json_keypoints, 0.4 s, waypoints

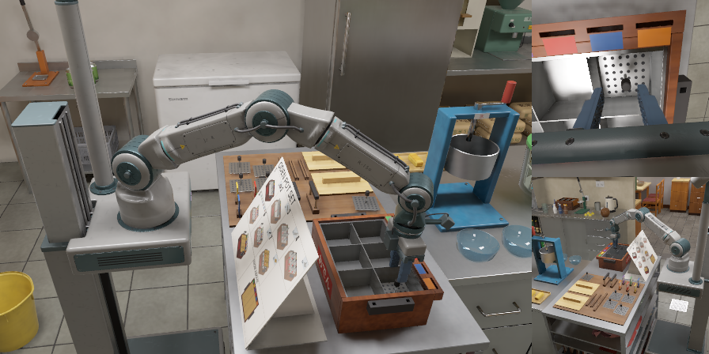R 667 -281 122, 1 0 -100, -2 -100 0, 42. Base. Camera 228 -1004 859, 13 84 -52, 99 -15 1
{"arm": {"points": [666.5, -281.1, 242.4, 667.6, -250.2, 122.4, 666.6, -312.0, 122.4]}, "base": [0.0, 0.0, 0.000]}

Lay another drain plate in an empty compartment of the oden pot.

{"arm": {"points": [694.9, -129.9, 269.0, 697.5, -99.1, 149.0, 693.5, -160.7, 148.9]}, "base": [0.1, 0.0, 0.000]}
